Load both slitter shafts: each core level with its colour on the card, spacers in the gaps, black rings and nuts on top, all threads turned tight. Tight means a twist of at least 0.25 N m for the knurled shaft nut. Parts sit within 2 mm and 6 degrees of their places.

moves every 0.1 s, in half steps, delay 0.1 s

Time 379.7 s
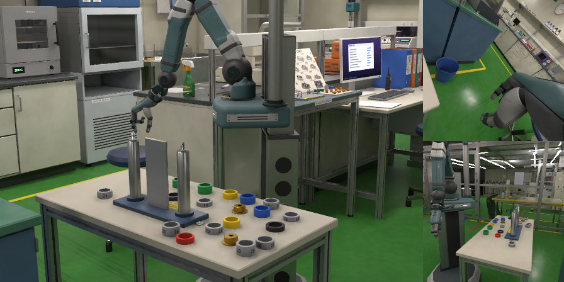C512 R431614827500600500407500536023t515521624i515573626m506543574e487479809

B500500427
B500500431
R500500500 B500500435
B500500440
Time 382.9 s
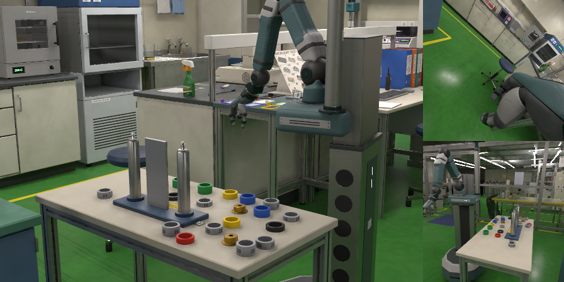C512 R529614840500600500436500576023t515521624i515573626m506543574e570479797

B501500508
B501500516
B500500525
R500500498 B499500533
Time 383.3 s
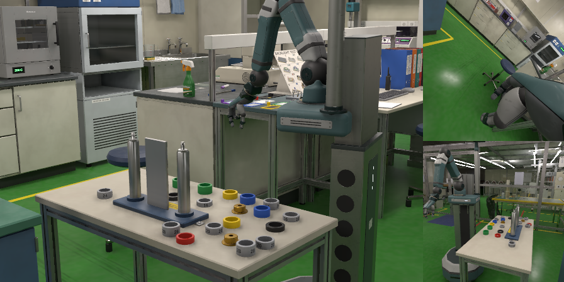C512 R526614837500600500432500574023t515521624i515573626m506543574e568479796

B500500540
B500500546
B500500553
B500500559
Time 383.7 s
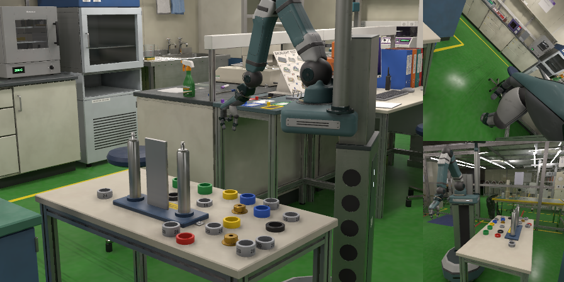C512 R516614824500600500423500564023t515521624i515573626m506543574e564479790

R500498498 B500500565
B500500569
B500500574
R500500500500500500500 B500500577
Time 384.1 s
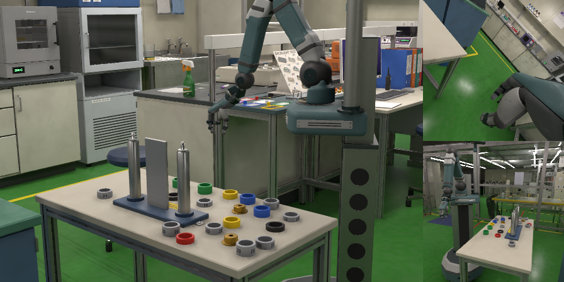C512 R504614804500600500411500546023t515521624i515573626m506543574e558479780

B500500580
B500500582
B500500583
B500500584
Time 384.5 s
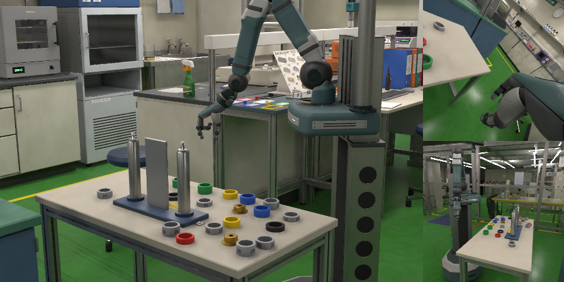C512 R496614777500600500403500523023t515521624i515573626m506543574e555479767

B500500584
B500500582
B500500580
B500500578
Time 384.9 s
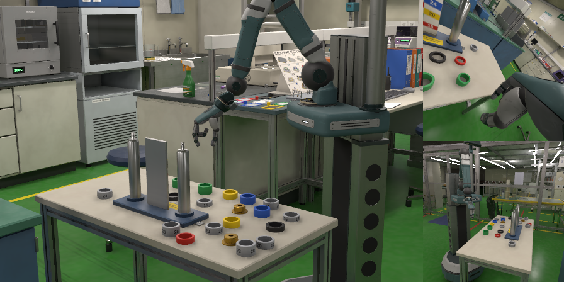C512 R495614748500600500400500499023t515521624i515573626m506543574e554479753

B500500574
B500500570
B500500565
B500500559
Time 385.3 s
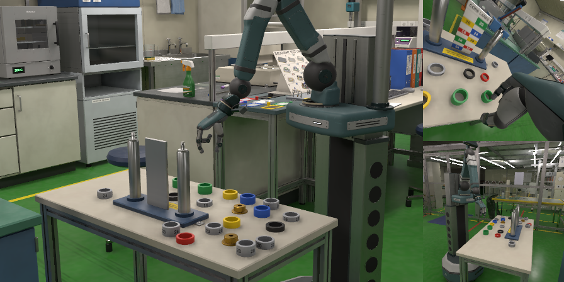C512 R500614724500600500403500477023t515521624i515573626m506543574e557479741

B500500553
B500500547
R500500500 B500500540
B500500532
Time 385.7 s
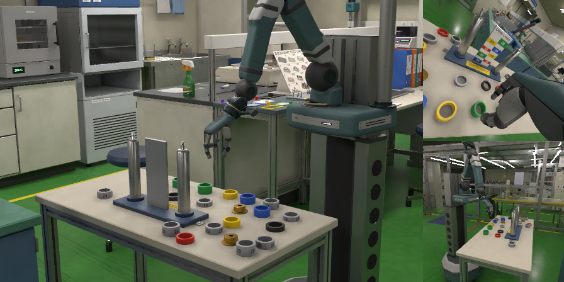C512 R507614707500600500407500462023t515521624i515573626m506543574e560479734

B500500525
B500500517
R498500502 B500500509
hold
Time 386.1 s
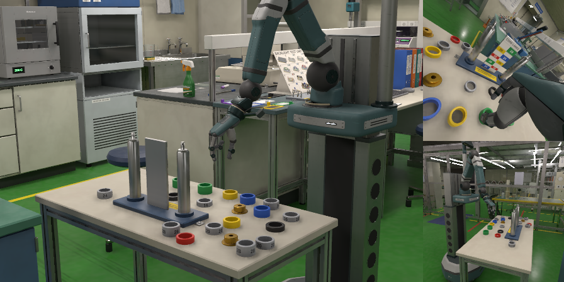C512 R509614703500600500409500459023t515521624i515573626m506543574e561479731

hold
hold
hold
R500490500e500490500
R500474500e500476500
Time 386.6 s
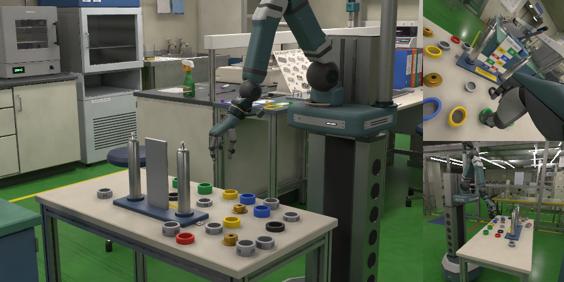C512 R509612703500600500409500459023t515521624i515573626m506543574e561478731

R500460500e502462502
R500450500e509454504
R500450500e509454504
R500458502e502458502
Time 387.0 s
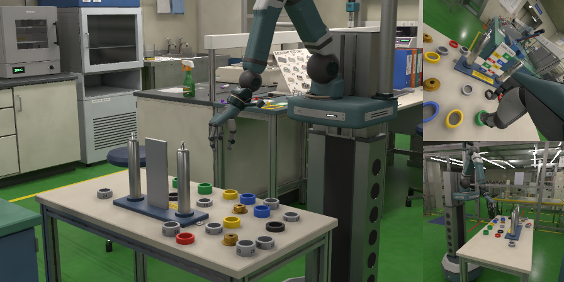C512 R509603703500600500409500459023t515521624i515573626m506543574e563469732

R500464500e498462498
R500462500e498462498
R500462500e495462497
R500474500e487468494
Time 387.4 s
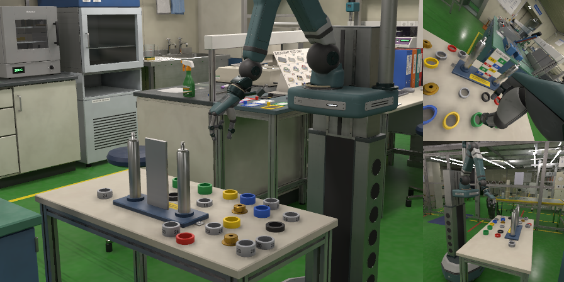C512 R509595703500600500409500459023t515521624i515573626m506543574e563460732

hold
hold
hold
hold
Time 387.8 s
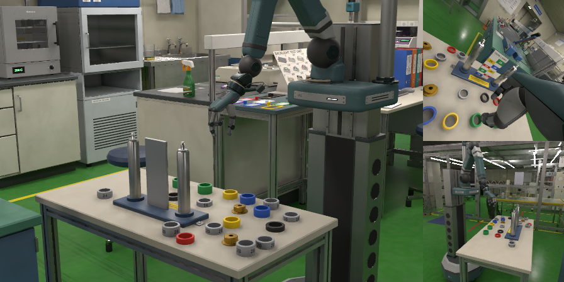C512 R509594703500600500409500459023t515521624i515573626m506543574e561458731

R500498500
R502502498t500492500i500508500
R506510491496502499500t500486500i500514500
R514522479490506500500
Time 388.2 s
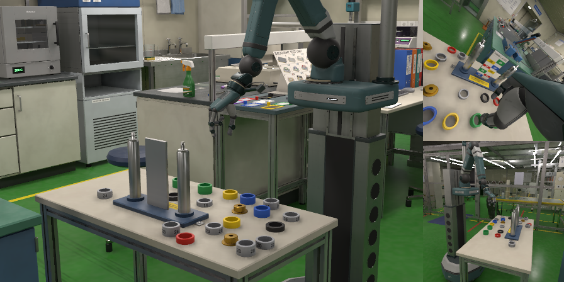C512 R510595702500600499409500459033t515514624i515580626m506543574e560459730

R525540462481510498500
R539556448475514497500
R548572433466518494500
R555580426460518494500
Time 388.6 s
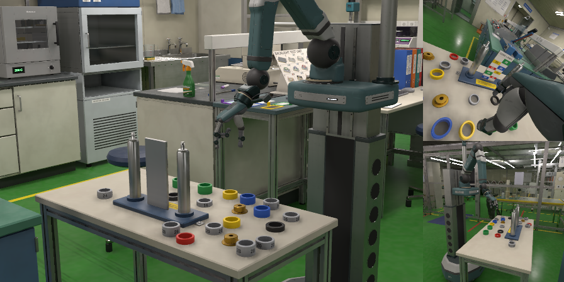C512 R517606691502598481405496469044t515507624i515587626m506543574e551469719

R558584423458518492500
R560584423457516488500
R559582425456514486500
R552576435460512485500
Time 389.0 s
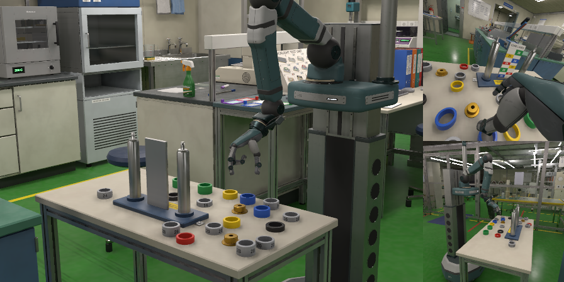C512 R529624674505587451402496482044t515506624i515587626m506543574e542494697

R541560449469508488500
R529540464478504492500
R517520480487502494500
R507508493
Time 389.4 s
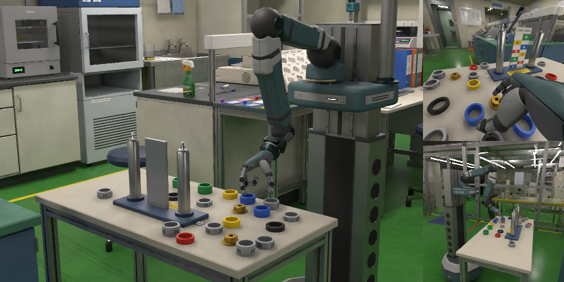C512 R536633665508577437401500487044t515506624i515587626m506543574e543510688

hold
hold
R502520481500496500500t500503500i500498500
R507540464500492500500t500506500i500496500
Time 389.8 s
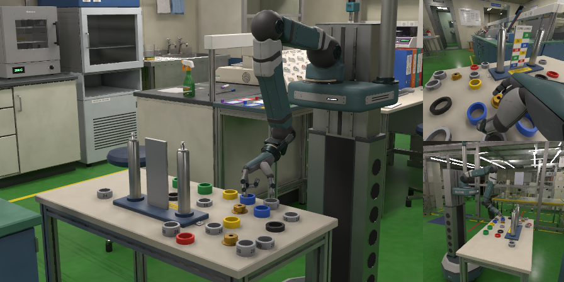C512 R536635664509576436401500486043t515507624i515587626m506543574e544511686

R508544460500490500500
R506536468500492500500t500505500i500496500
R502522481t500504500i500495500
R502510491500498500500
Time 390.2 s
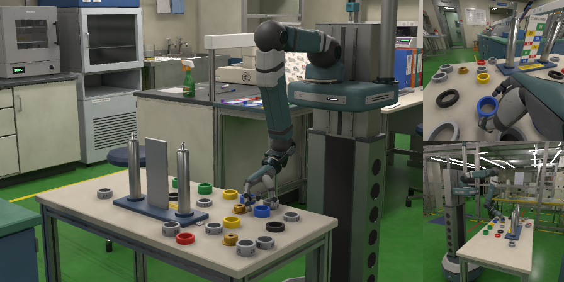C512 R538643657512577437402500481034t515513624i515581626m506543574e546519682

R501504496t500503500i500495500
Rt500503500i500495500
Rt500504500i500494500
Rt500501500i500497500
Rt501505500i501494499m500500498
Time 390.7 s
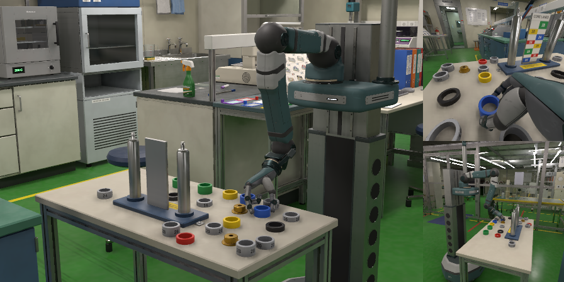C512 R538643656513577437402500480030t515515624i515577626m506543574e547519682

R500496500t501510499i501491498m500500497
R500486500m500500497
R498472500t501512499i501490499m500500497
R484446499500502500500m500500497
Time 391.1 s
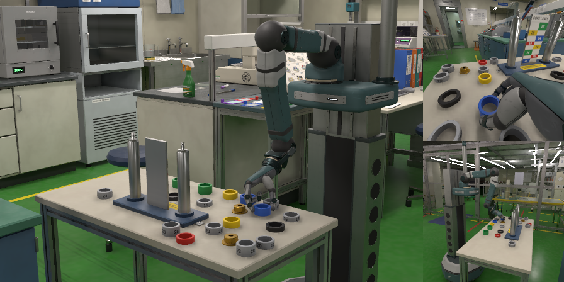C512 R538640656513577437402500480029t515516624i515576625m506543571e547516683

R465424497500506502500m500500497
R446406494498508502500m500500497
R433396493498510502500
R427392492501510504500t500510498i501489498m500500497
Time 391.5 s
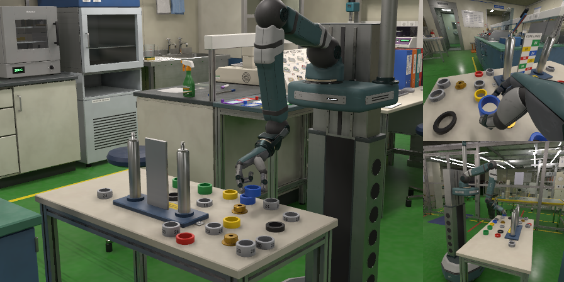C512 R525618655507577436401498487028t515517625i515576626m506543567e547495691

R425392492501510504500
R423394491500510502500m500500497
R421394491500510502500
R417396492498510502500
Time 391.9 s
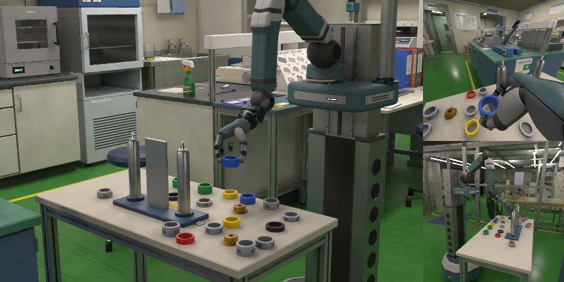C512 R510598653502577436400497494029t515516624i515576625m506543564e553475706

R413404491498510502500m500501499
R402424489500512500500
R396448488501514496500
R409478492501512494500
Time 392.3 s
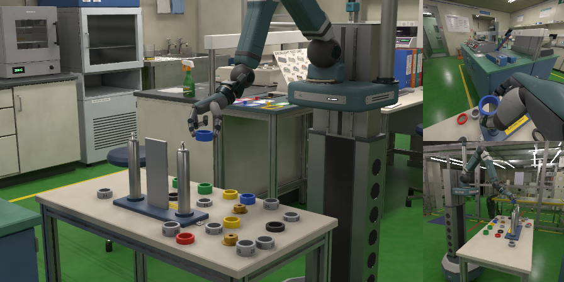C512 R490581651497577436400498502029t515516624i515575625m506544563e556468714

R432500495499510496500
R459506498
R482504502500502500500
R495502503
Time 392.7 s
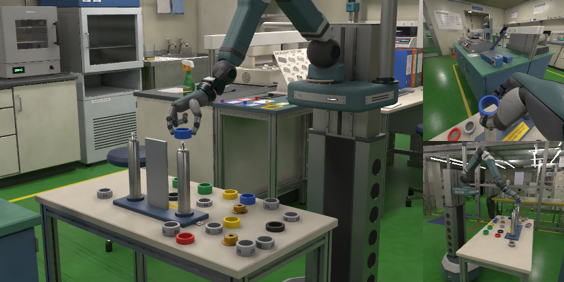C512 R480581650495577436400500507029t515516624i515576625m506544563e552471714

hold
hold
R500512500
R502526498
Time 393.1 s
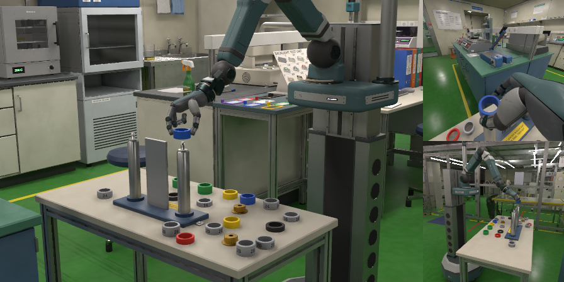C512 R480582650495577436400500507029t515516624i515576625m506544563e551472713

R502544498
R500556498
R500568500t502511499m500501500
R500576500
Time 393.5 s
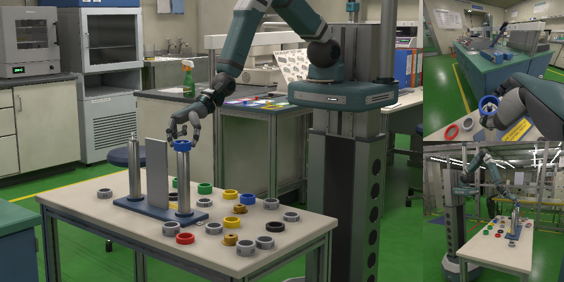C512 R480596649496577436400500507029t515516624i515575625m506545563e546479709

R500588500
R500596500
R500600500
R500600502
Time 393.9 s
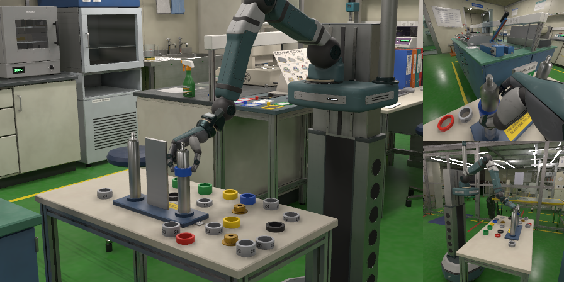C512 R480617649496577436400500507030t515516624i515576625m506545563e538494703

R500594502
R500586502
R500568502
R498548502
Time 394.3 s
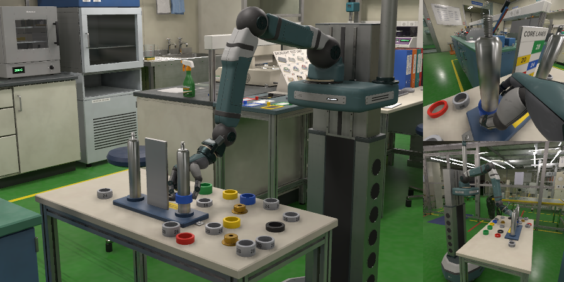C512 R480633649496577436400500507030t515516624i515576625m506545563e533510699

R498528502
R500516502
hold
hold
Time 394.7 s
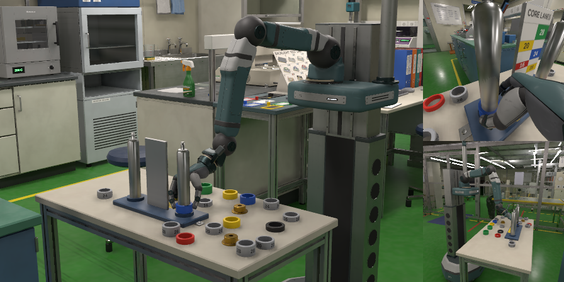C512 R480637649495577436400500507030t516516624i515576625m506545563e532514699

hold
R498502500t500505500i501495500
R500500500t499500500i500499500
R503494505t500498500i500502500
R509482515500502500500t500496500i500504500
R521466533498504500500t500490500i500510500m500499503
R536454550498504500500t500492500i500511500m500499507
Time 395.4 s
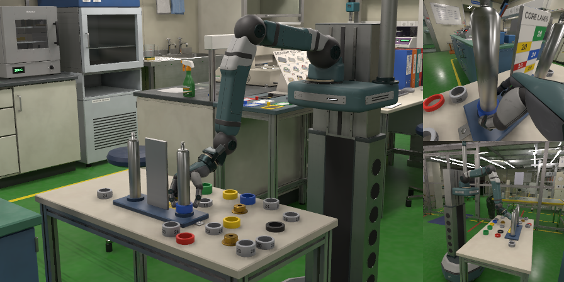C512 R481634652495577436400500508035t516513624i515579626m506545563e532510700

R565460562495504503500t500495500i500506500m500498507
R592474565493502504500t500499500m500499507
R612492543493496504500m500500505
R625506514492488502500i500499500
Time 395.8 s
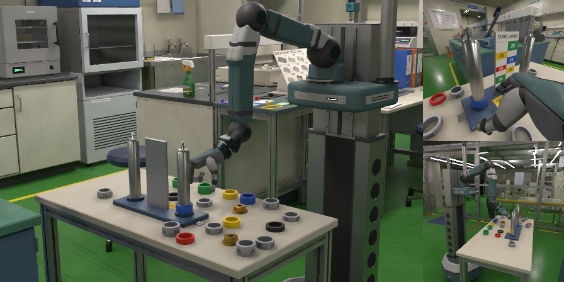C512 R500627665492573433400498509044t516506625i515587626m506543572e534503701

R629516493496482499500
R627520481498478498500
R625520473498476498500
R624522469497474496500
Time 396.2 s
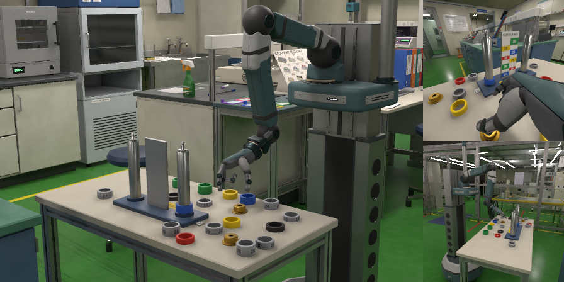C512 R527630663503572431400498494044t516506625i515587626m506544574e541509690

R618522468497472496500
R608520470498474498500
R589516478500478498500
R564512483500484498500
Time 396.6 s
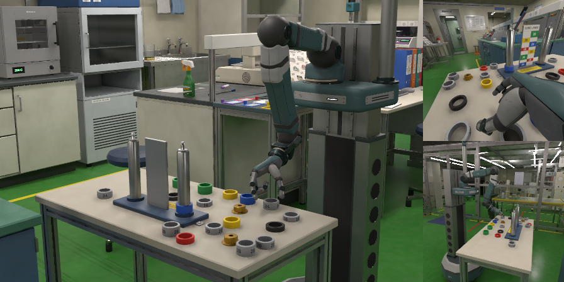C512 R548634658515571431403499478044t516506625i515587626m506544574e553516678

R536506489500490498500
R517502495
hold
hold
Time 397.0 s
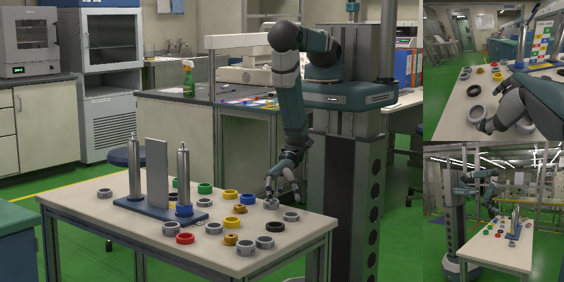C512 R555635656520571432404500472044t516506625i515587626m506544574e556517676

hold
R506518480500496500500t500504500i500496500
R513538465500492500500
R515542462500492500500i500496500
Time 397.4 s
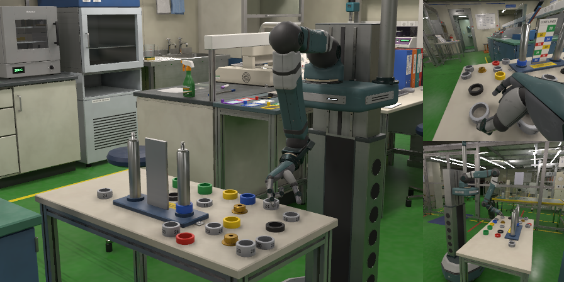C512 R556639652522571433405500469040t516509625i515584626m506544574e558520674

R512534469500494500500t500504500i500496500
R506520480500496500500i500496500
R502510489500498500500t500503500i500496500
Rt500503500i500495500
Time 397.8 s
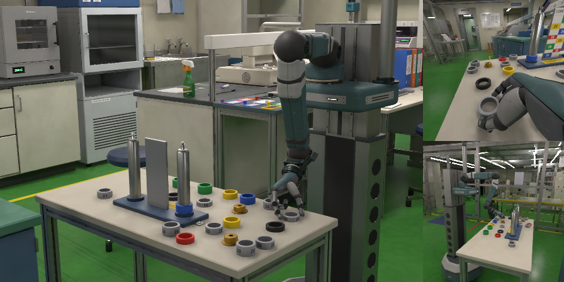C512 R558644647524571434406500466034t515512625i515579626m506544574e560525672

Rt500504500i500495500
Rt500504500i500494500
Rt500499500i500497500
Rt500503499i500496499
R500496500t500508499i501492499m500500497
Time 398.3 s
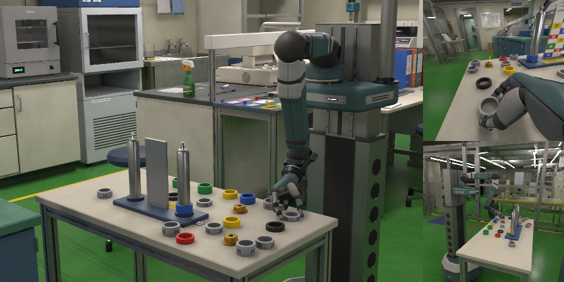C512 R558645647524571434406500466031t515514625i515575626m506544574e560525672

R500486500t501511499i501491498
R498472500m500500497
R480448502500504502500t501511499i501490498m500500497
R458426502500510502500m500500497
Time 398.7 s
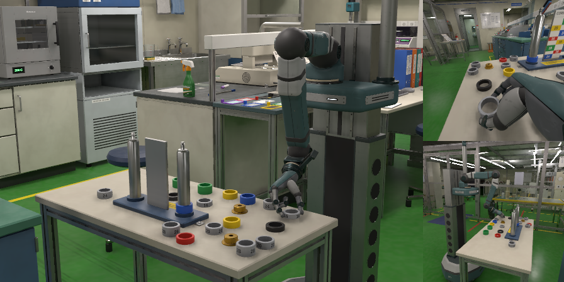C512 R558640647524571434406500466029t515515624i515574625m506544571e560518674

R435412503498514502500t500511499m500500497
R421404501498516502500m500500497
R413402503500518502500
R411402503501518504500m500500497
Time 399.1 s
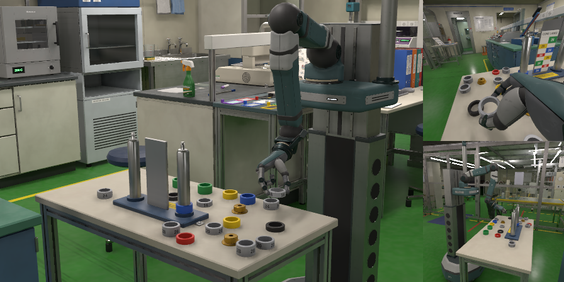C512 R543621647516571431403498476029t515515624i515574625m506544567e555496685

R409404504501516504500
R407406504501516504500
R405408505500516502500m500501498
R401410505500516502500
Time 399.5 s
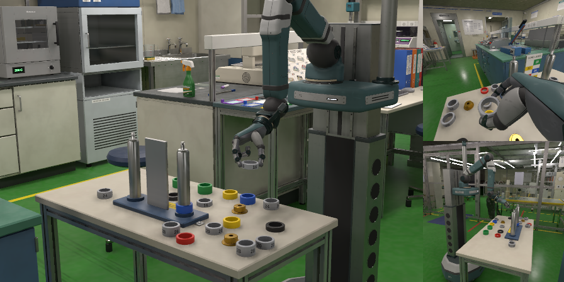C512 R523600648506571430401496488029t515515624i515574625m506544564e556477701

R393418505500518502500
R387430506500518500500
R383452507500520498500
R383476507499520496500
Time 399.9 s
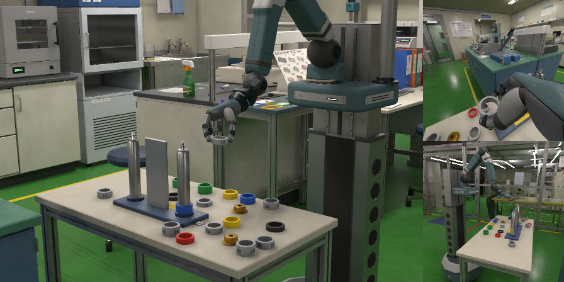C512 R500584649497571430400496501029t515515624i515574625m506545563e556469712

R402496507499516496500
R428506508499512496500
R458506506
R482502503500504500500
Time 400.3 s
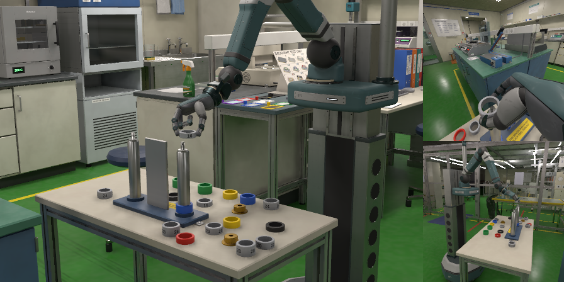C512 R481583650492571430401500511029t515515624i515574625m506545563e551472713

R495500503
hold
hold
hold
